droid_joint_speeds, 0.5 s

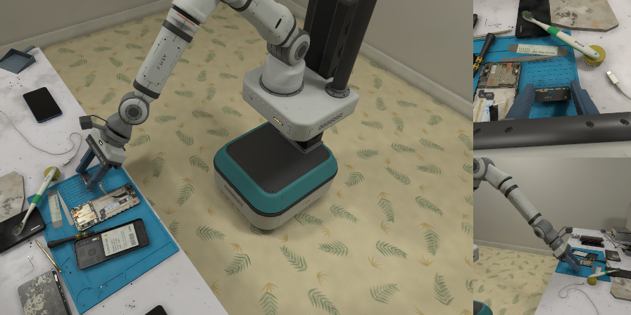R joints -5 40 96 -142 5 -35, 797 45 29, 75 0 -66, 0 -100 0, 54. Torso joints 286. Camera 836 683 748, -42 -49 -76, -79 61 4

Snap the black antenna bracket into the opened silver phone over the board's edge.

[0.02, 0.05, -0.14, 0.93, -0.06, -0.95, 0.54, 0.000]
